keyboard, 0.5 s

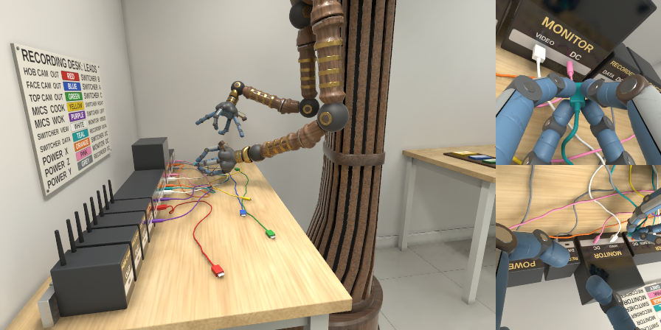R -171 220 1604, -41 80 -43, -28 -56 -78, 33, tips 0 -26 163, 146 0 157, 0 26 163, -145 0 158. L -237 338 1361, -97 19 14, -17 -98 14, 16, tips 0 17 179, 17 0 179, 0 -19 179, -18 0 179. Base. Camera 436, -1 25 97, 100 3 0

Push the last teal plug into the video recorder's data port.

R> d48 f23 w71 i17 e11 l2 L> a58 f12 w59 k17 q6 l4 x15
